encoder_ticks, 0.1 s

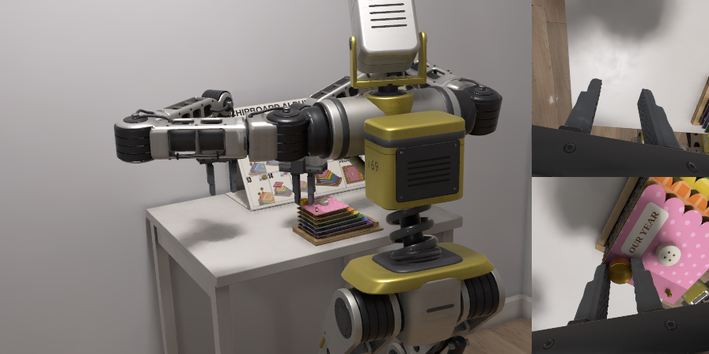R joints 104 -5 -106 100 -79 71 -39, 306 95 92, 1 0 -100, -65 -76 0, 24. L joints 98 78 -93 130 -85 93 -128, 324 296 144, 1 0 -100, 0 -100 0, 40. Torso joints 330. Base. Camera -1269 672 653, 92 -28 -29, -31 -95 -5
3234,1991,841,3185,1153,2855,1609,24,3167,2940,995,3528,1076,3107,589,40,330,0,0,2048

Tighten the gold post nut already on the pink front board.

3250,1988,829,3189,1171,2837,1907,0,3167,2940,995,3528,1076,3107,590,40,330,0,0,2048
